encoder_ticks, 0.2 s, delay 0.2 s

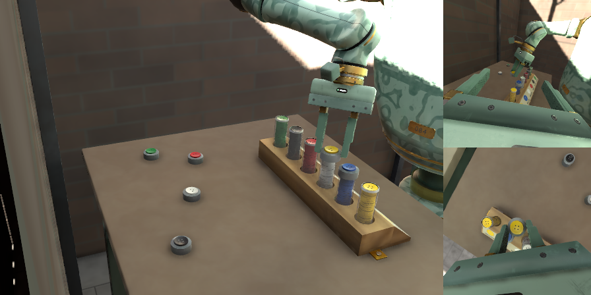R joints 93 26 -99 122 -145 90 45, 416 -29 165, 33 18 -93, 49 -87 1, 37. L joints 4 53 0 117 -68 73 -98, 380 201 269, 14 -99 -7, -99 -13 -10, 110. Torso joints 359. Base. Camera 1056 435 562, -56 -69 -46, -78 62 2
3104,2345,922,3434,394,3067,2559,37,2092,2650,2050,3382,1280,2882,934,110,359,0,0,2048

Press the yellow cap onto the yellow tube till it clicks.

3090,2279,918,3417,379,3071,2571,26,2092,2650,2050,3382,1280,2882,934,110,359,0,0,2048
